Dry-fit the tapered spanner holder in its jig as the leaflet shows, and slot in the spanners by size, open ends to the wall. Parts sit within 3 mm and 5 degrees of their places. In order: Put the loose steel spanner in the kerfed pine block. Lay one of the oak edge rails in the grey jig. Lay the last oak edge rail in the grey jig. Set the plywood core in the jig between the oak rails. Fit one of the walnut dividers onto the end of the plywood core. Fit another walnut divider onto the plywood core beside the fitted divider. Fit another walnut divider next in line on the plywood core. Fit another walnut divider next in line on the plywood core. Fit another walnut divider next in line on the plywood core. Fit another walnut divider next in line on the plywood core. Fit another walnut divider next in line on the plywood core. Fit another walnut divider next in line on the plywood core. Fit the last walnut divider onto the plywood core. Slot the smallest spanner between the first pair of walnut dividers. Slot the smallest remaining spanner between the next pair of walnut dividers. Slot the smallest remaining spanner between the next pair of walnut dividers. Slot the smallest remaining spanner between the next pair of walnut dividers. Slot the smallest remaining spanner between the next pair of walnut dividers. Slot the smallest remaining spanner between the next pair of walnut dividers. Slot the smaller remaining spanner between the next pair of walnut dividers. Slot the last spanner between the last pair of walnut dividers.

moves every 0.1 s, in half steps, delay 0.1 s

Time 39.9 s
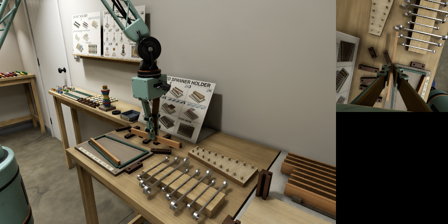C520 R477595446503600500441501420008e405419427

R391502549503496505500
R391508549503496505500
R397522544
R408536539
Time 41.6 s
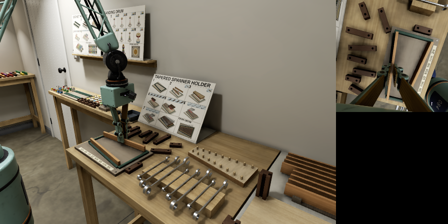C520 R444607461501600501443501418008e396416438

hold
R500502500
hold
hold
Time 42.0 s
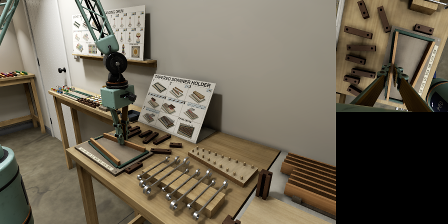C520 R444609461501600501444501417008e398417439

R500500500500500500510
hold
hold
hold
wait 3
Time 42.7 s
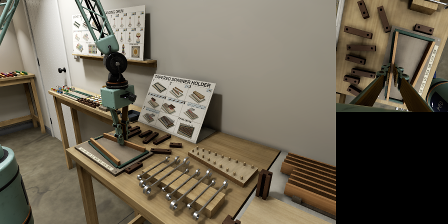C520 R444609461501600501444501417017e398417439

hold
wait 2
R502476501
R509450496
R537436485500502500500
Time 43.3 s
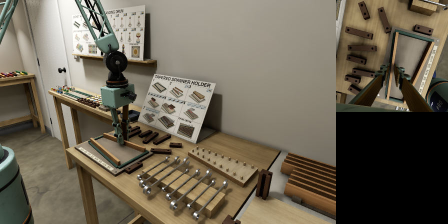C520 R444606461501600501444501417018e396416438

R570444474499502502540
R593462463499504502540
R600478459498506501540
R607496459498506499540
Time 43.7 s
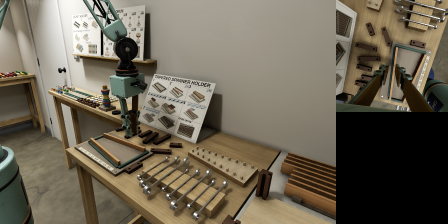C520 R458595455500600502442501419032e393413431

R607500459499506498540
R605500456499506498539
R607502457
R607504457497504497500
